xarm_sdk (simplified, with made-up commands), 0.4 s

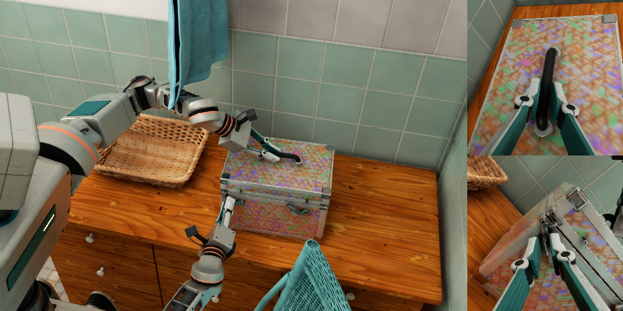R 528 384 144, -3 100 -5, 48 6 88, 15. L 634 518 251, 72 26 -65, 3 -94 -33, 14. Camera 762 -562 1275, -16 71 -69, 97 23 0
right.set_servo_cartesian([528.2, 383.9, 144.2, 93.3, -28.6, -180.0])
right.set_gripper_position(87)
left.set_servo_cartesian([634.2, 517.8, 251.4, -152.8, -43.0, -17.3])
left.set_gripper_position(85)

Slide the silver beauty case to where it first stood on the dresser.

right.set_servo_cartesian([528.1, 375.2, 145.8, 93.4, -27.6, -179.6])
right.set_gripper_position(130)
left.set_servo_cartesian([632.2, 517.3, 250.4, -153.0, -42.9, -17.0])
left.set_gripper_position(2)
